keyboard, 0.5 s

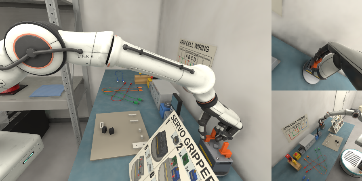R 327 402 420, 0 100 2, 100 0 4, 32, tips 22 39 177, 34 92 178, 8 93 178, -14 61 79, -31 60 72. Base. Camera 518, 2 44 90, 100 -4 0

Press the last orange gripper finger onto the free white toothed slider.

> r8 x15
